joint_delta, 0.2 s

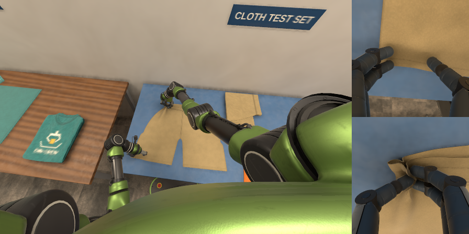R joints -5 37 33 43 -57 97, 670 -101 816, 0 0 -100, -37 -93 0, 0, tips 0 -4 140, 12 8 144, -12 8 144. L joints 3 -14 103 37 -105 71, 345 169 832, 0 0 -100, -36 -93 0, 49, tips 0 33 146, 12 -32 147, -12 -32 147. Torso joints 728. Base. Head -15 62. Camera 95 -16 1715, 45 -12 -88, -26 -97 0

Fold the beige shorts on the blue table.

R500502491503504494500t500517491i500482491m500482491 L502504491498500491501t500501500i500499500m500499500 B500500500
